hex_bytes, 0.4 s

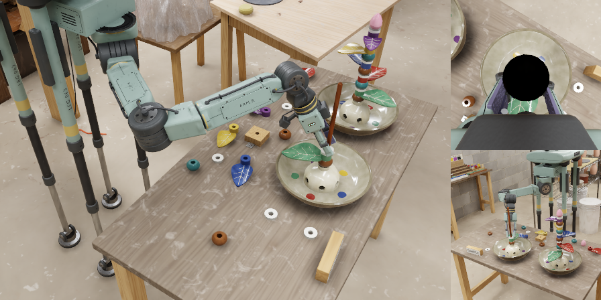R 282 849 969, 48 87 -2, -5 0 -100, 34. Base. Camera 998, 0 67 74, 100 0 0

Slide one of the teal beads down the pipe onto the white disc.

7FF800801800800800950800800800
